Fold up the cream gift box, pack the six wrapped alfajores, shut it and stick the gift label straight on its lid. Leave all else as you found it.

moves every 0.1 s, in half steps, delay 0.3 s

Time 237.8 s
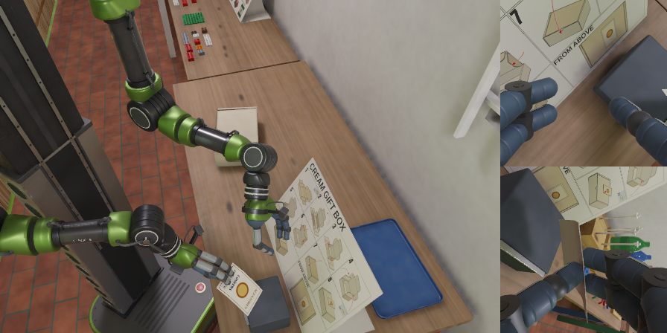C548 R475715357586543471537410478000t500492644i512506646m488505646e350658358 L507715380535589472441498419040t500529645i512472647m488472647e424660456

B473548541
B471552545
B468556548
B466559550
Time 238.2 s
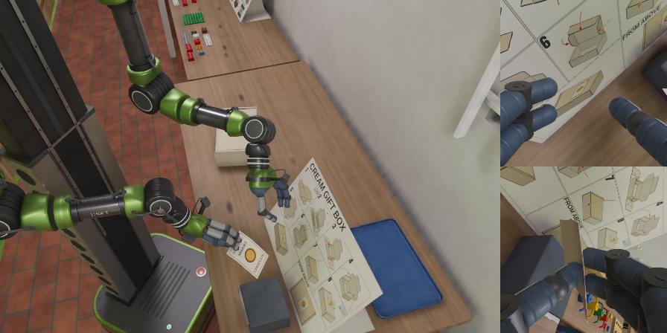C548 R481715388588543480539410482000t500492644i512506646m488505646e357658378 L510714414538589475450498414040t500529645i512472647m488472647e419660484

Rm500494497 B465560552
B465560552
B466559551
B467558549
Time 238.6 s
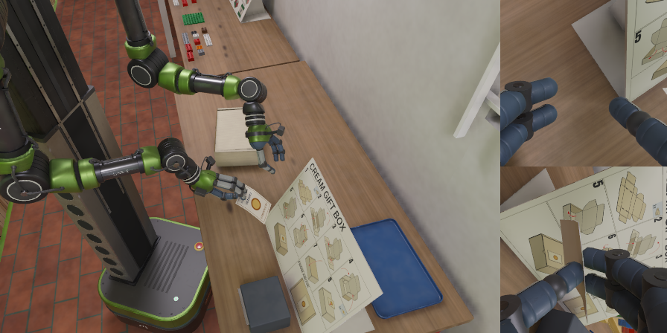C548 R483715425590543491541410487000t500492644i512506646m488505646e361658397 L509715455541589480461498408040t500529645i512472647m488472647e411660510

B469555547
B472550543
B476544538
B479538532
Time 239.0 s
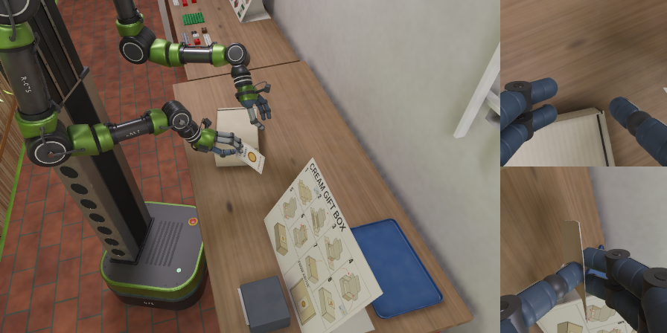C548 R480715471590543505543410494000t500492644i512506646m488505646e364658424 L501714505543589486476497403040t500529645i512472647m488472647e396660543

B483531527
B487524520
B492516513
B496507506
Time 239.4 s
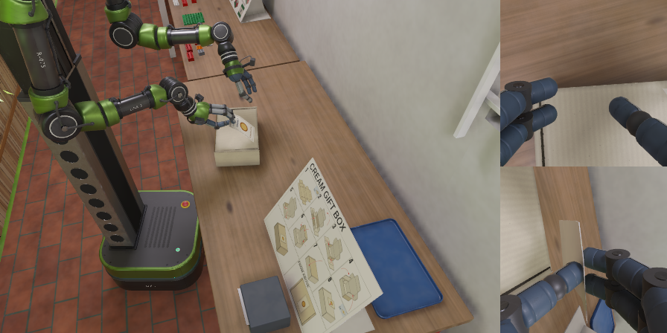C548 R472715508589543516543410499000t500492644i512506646m488505646e362658449 L488714544545589492488497401040t500529645i512472647m488472647e378660570

R502500496
hold
hold
hold
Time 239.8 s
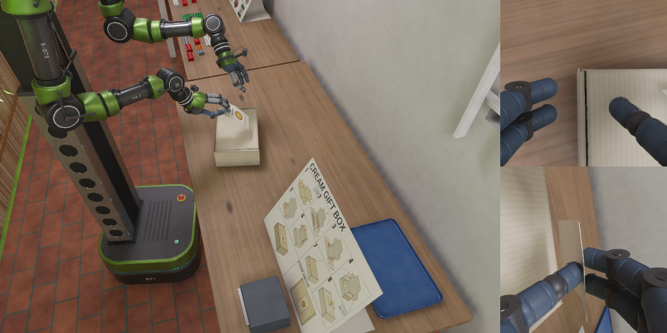C548 R468715518589542519543410501000t500492644i512506646m488505646e362658453 L484714554545589493491497400040t500529645i512472647m488472647e374660575

hold
L505514485502494514500
L517532464502490530500
L530544448504486539500
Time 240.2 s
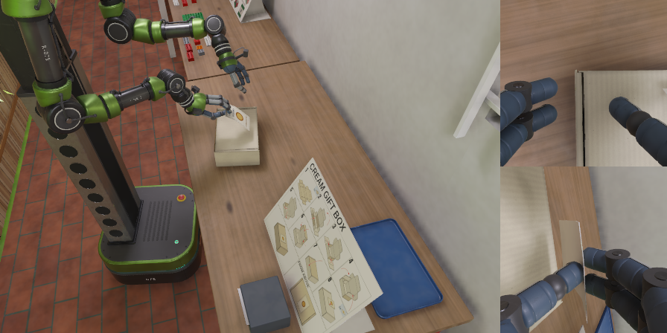C548 R469715516588543519543410501000t500492644i512506646m488505646e362658453 L485715553545589494491498400040t500529645i512472647m488472647e375660575

L530544446505484540500
L520530462503488529500
hold
L498502494
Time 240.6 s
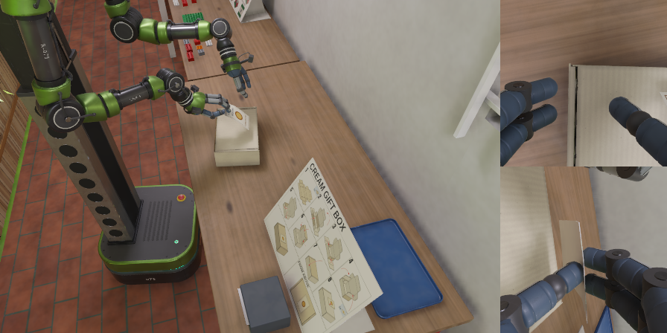C548 R469715517588543519543410501000t500492644i512506646m488505646e362658453 L486719549533594497496498400040t500529645i512472647m488472647e383659574

hold
hold
R500524500495500491500
R503548497493500482500 L500500494
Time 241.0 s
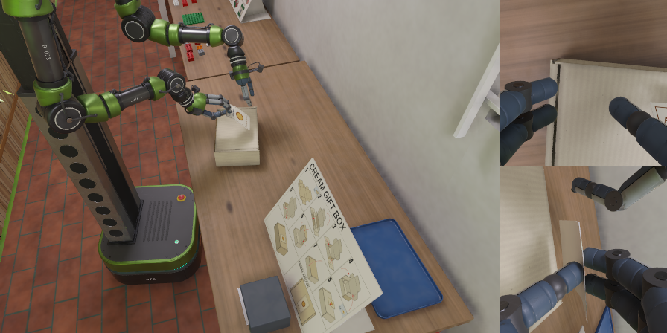C548 R469715517588543519543410501000t500492644i512506646m488505646e362658453 L489723544521598500502500400040t500529645i512472647m488472647e392658573

R500556497493500482500 L500508469501500504500
R497548500497500487500 L496516437501500510500
R494536500 L494520416500500513500
R494530500 L493522409499500514500
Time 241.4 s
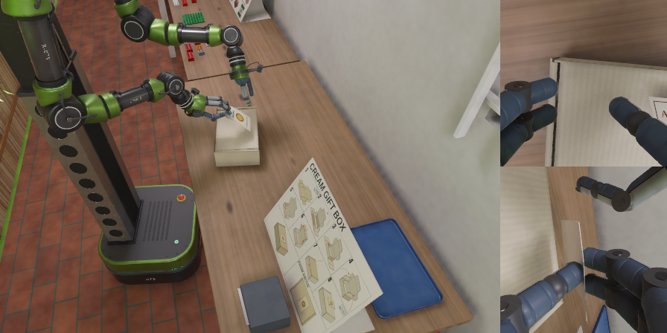C548 R469718517590539518539408503000t500492644i512507646m488505646e362658453 L489723544521598500502500400040t500529645i512472647m488472647e392658572

R494526500500500506500 L492522407499500514500
R492528499500500513500 L493526411498500513500
R490528501500500521500 L490538433498500510500
R487528500500500524500 L486550456
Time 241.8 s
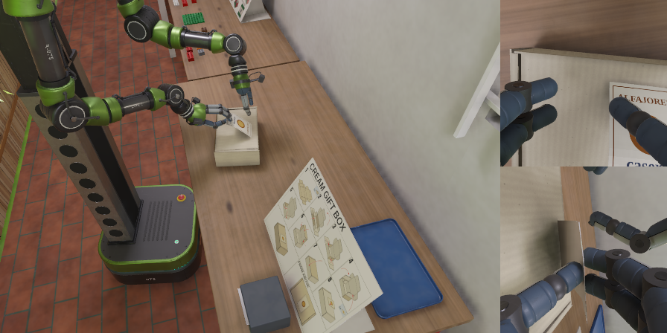C548 R469726517592534517534406504000t500492644i512507646m488505646e364658454 L488727529513599501502500400040t500529645i512472647m488472647e399656568

R486526502498500525500 L487550479500500503500
R486524502500500524500 L491540492
R490516501 L494530500
L496524501
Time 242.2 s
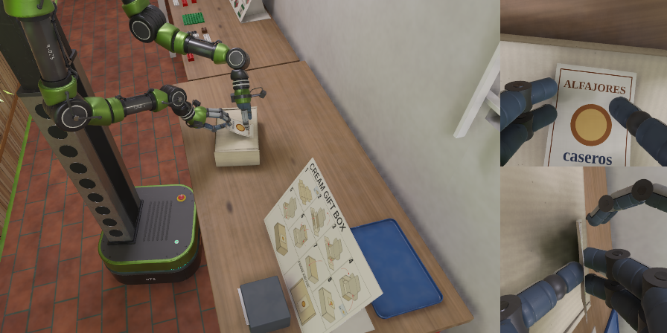C548 R468731517588543517543410504000t500492644i512507646m488505646e365659455 L486733519507600500502500400040t500529645i512472647m488472647e403654564

R497502500
hold
L497516503i500501500
Lt500501501
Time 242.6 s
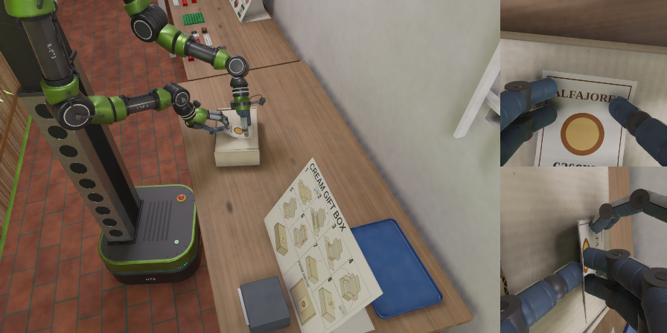C548 R466735517584552517552415504000t500492644i512507646m488505646e367659457 L486738517507600500502500400039t500528645i512471647m488472646e405653563

hold
Rt500504498m500496498 Lt500502501
Rt500501500i500499500m500499500 Li500502500m500501502
Rt500499500i500501500m500501500
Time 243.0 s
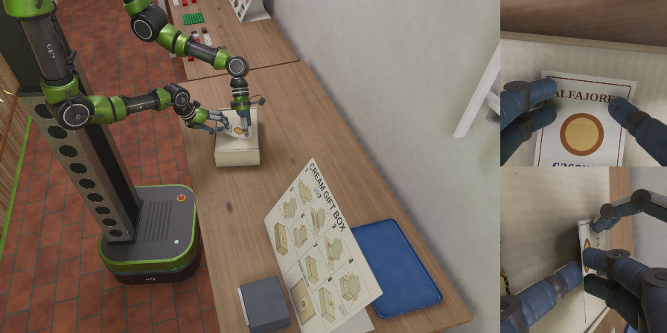C548 R466735517583552517552415504000t500492644i512507646m488505646e367659457 L486738517507600500502500400039t500528645i512471647m488472646e406653563

Rt500498500i500502500m500502500
Rt500497500i500504500m500504500 Lt500502501
Rt500496500i500505500m500505500 Li500499500
Rt500490500i500509500m500510500 Li500499500
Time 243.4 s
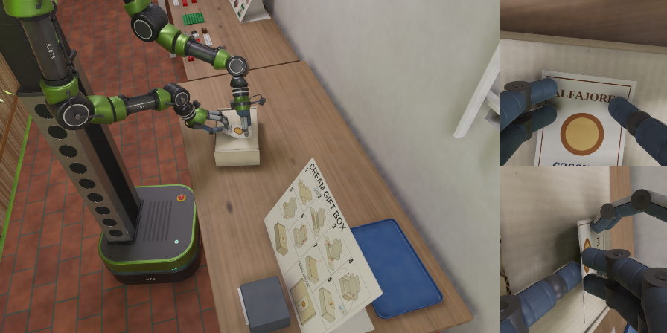C548 R466735517583552517552415504000t500491645i512507646m488506646e367659457 L486738517507600500502500400039t500528645i512472647m488472646e406653563

Rt500489500 Lt500503501
Rt500491500i500505501m500506501
Rt500494500i500503501m500503501
hold
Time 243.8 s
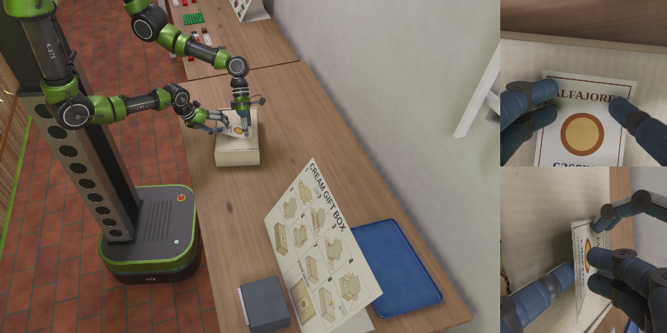C548 R466735517583552517552415504009t500486645i512512646m488511646e367659457 L486738517507600500502500400039t500528645i512472647m488472646e406653563

R493500498t500499500m500501500
R486500499t500501500
R480500498
R472500498t500502500 Lt500503501m500500502
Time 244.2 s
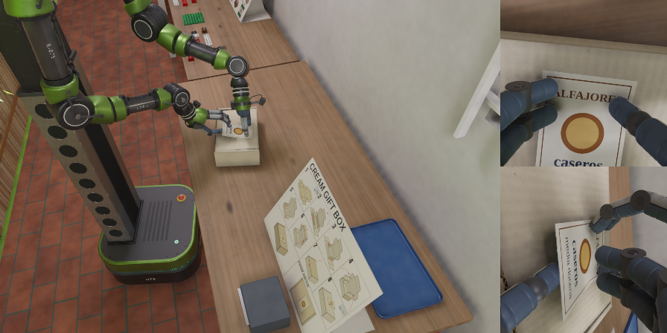C548 R466735517584552517552415504024t500476645i512518647m488517647e367659457 L486738517507600500502500400039t500529645i512472647m488472646e406653563

R462498498t500502500
R451498498t500502499 Lt500504501
R441494495t500502499
R439494494t500502499 Lm500497502
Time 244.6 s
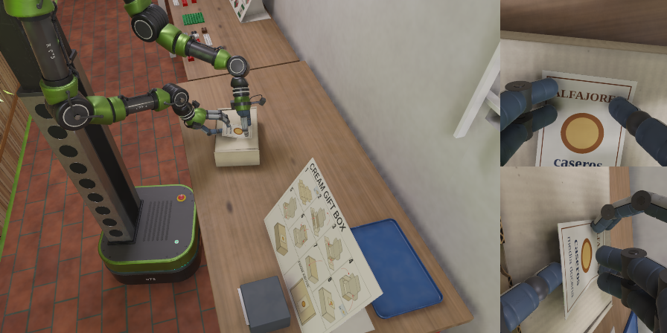C548 R464735517584552517552415504023t500478646i512518647m488518646e365659455 L486738517506600500502500400039t500529646i512472647m488473646e406653563

R462492498t500502500 Lt500502500m500496502
R484496500t500501500 Lm500495502
Lt500501500m500494502
hold
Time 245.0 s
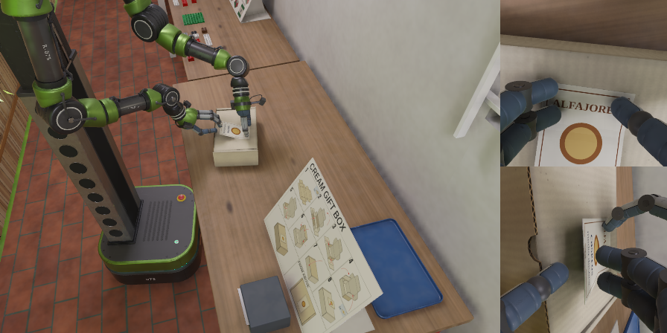C548 R456734516584552517552415504021t500480645i512518647m488518646e362658451 L486738517507600500502500400039t500530646i512472647m488475646e406653563

Lm500493503
Lm500492503
Lt500500501
R501502502 Lm500491503
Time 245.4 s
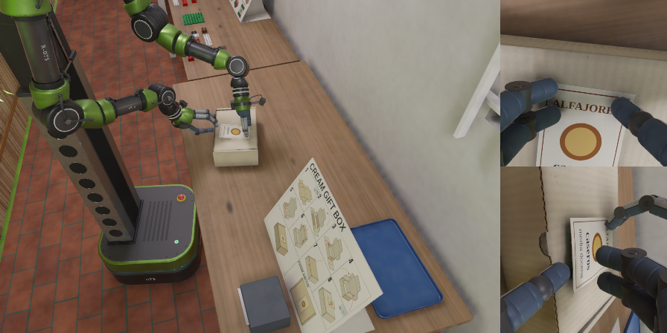C548 R454733516583552517552415504020t500481646i512518647m488518646e362657449 L486738517507600500502500400039t500530645i512472647m488475646e406653563

hold
Lm500490503
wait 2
R478484477500502503500 L485502505500502500500m500489503
R457468453500502506500 L473488502
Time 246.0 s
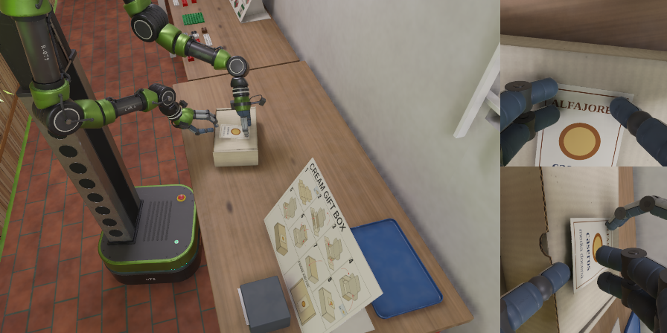C548 R454734516583552517552415504020t500481646i512518647m488518646e362657450 L486738517507600500502500400039t500529646i512472647m488474646e406653563

R437456433499502508500 L449486502m500489502
R436454431499502508500 L433492499499502498500t500499500
R451466452 L439506499m500504499
R475482477 L457518499t500499499m500507498
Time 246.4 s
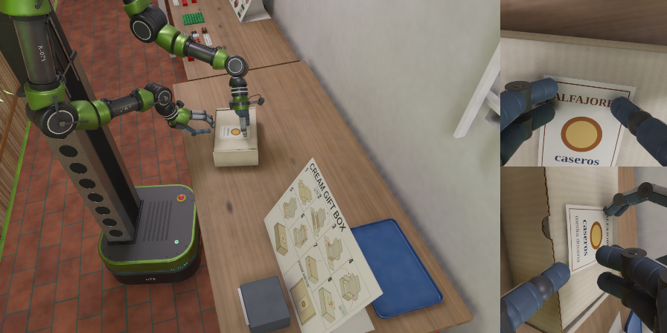C548 R450731512582554517554416504020t500481646i512518647m488518646e358656446 L484738517506600500501500400043t500530646i512472647m488467649e404654563

L482518500m500507498
L493510501m500504499
L493496501m500503500
L486486502m500504500
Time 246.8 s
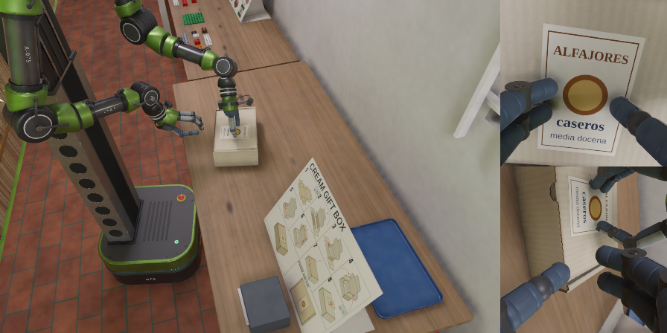C548 R442725504581557516557418503020t500481646i512518647m488518646e350652438 L474738517507600500500500400041t500529646i512472647m488469647e395657566

L463484500
L443490498m500501500
L442508500
L459520501m500499500
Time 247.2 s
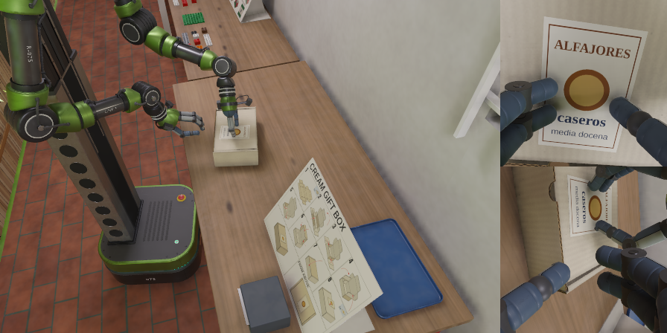C548 R443726504581557516557418503020t500481646i512518647m488518646e350652438 L472737517507600500500500400039t500529645i512472647m488472646e391657567

L480520501
L493508501
L497486500
L497470500
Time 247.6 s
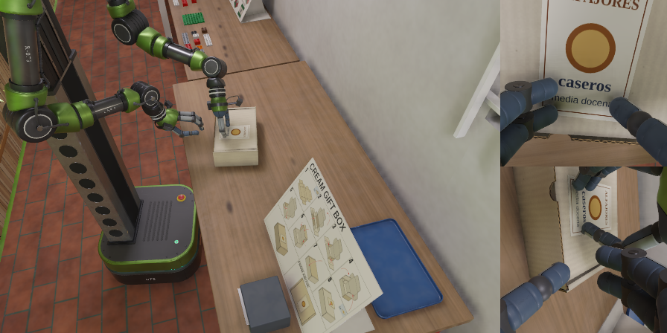C548 R442725504581557516557418503020t500481646i512518647m488518646e350652438 L464739517507600500500500400039t500529645i512472647m488472646e385659569

L498468501
hold
hold
hold
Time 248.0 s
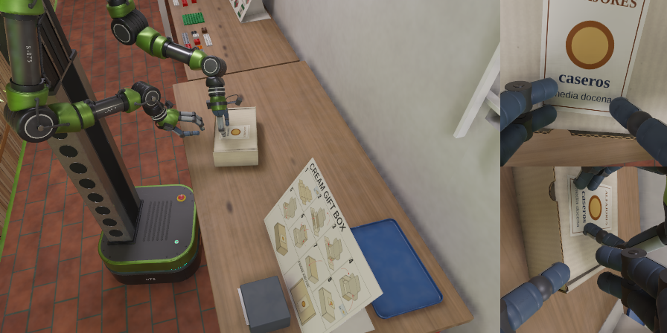C548 R442726504581557516557418503020t500481646i512518647m488518646e350652438 L464735517507600500500500400040t500529645i512472647m488472646e384659570

hold
hold
hold
R497498500
hold
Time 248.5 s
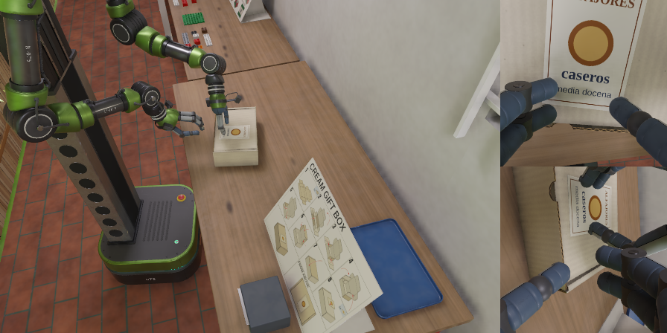C548 R442726504581557516557418503020t500481646i512518647m488518646e350652438 L464735517507600500500500400040t500529645i512472647m488472646e384659570

hold
hold
R498474488501500507500t500496500i500504500m500504500 L499464530501500489500t500505500i500496500m500496500
R499446477500500513500t500488500i500513500m500513500 L500430558500500476500t500513500i500487500m500487500
R498426470500500518500t500480500i500520500m500521500 L498406581501500467500t500520500i500479500m500480500
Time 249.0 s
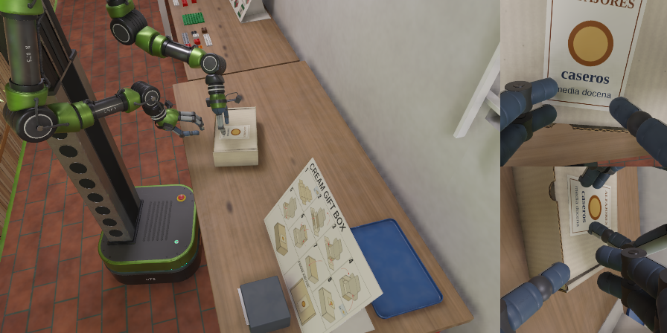C548 R442725504581557516557418503020t500481646i512518647m488518646e349652438 L464735517507600500500500400040t500529645i512472647m488472646e384659570

R498420470500500518500t500475500i500525500m500525500 L497400586501500465500t500525500i500475500m500475500
R500420469500502518500t500474500i500527500m500527500 L497398589501500465500
R502426469499502517500t500480500i500521500m500521500 L499404582501500467500
R503448479499502511500i500513499 L500434558502500477500
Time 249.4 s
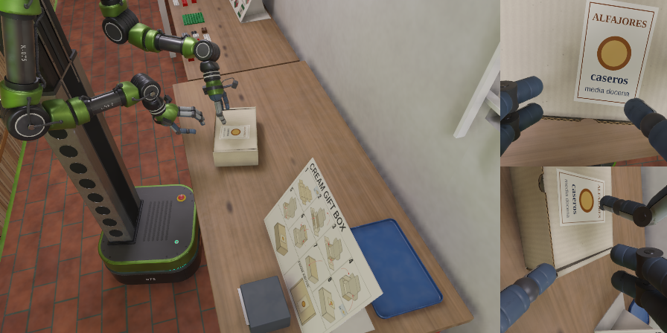C548 R442715499575564516565424503058t500461646i512537647m488537647e343650440 L465721529523597499500499400079t500549646i512452647m488453647e371660575

L501466528i500498500
Lm500499500
R500500497500500500500
R499500498
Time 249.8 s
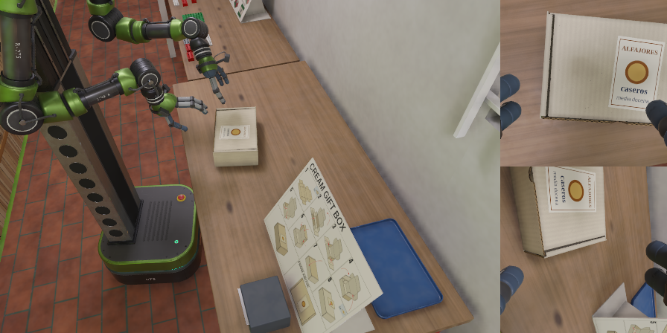C548 R442706496570570516570429503097t500442646i512557647m488557647e341650444 L465709539537593499500499400098t500559645i512443647m488443647e362659578

hold
hold
hold
hold
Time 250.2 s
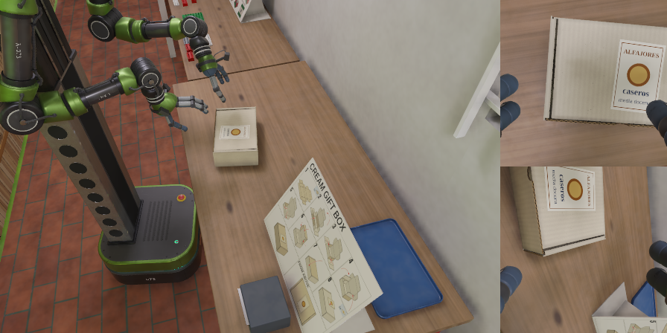C548 R442705495570570516571429503099t500442646i512558646m488558647e341650445 L466708540537593500500500400099t500559645i512442647m488442647e361659578

hold
hold
hold
hold
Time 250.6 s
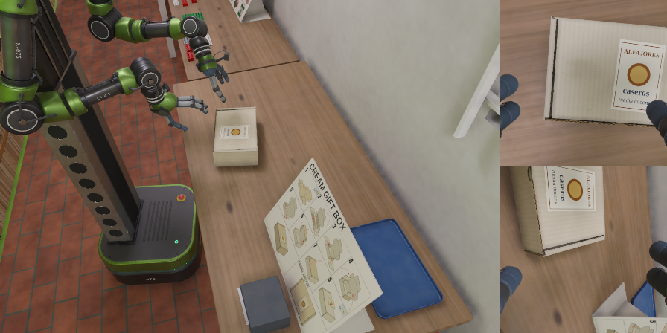C548 R442705495570570516570429503099t500442646i512558646m488558647e341650445 L466708540537593500500500400099t500559645i512442647m488442647e361659578

hold
hold
hold
hold
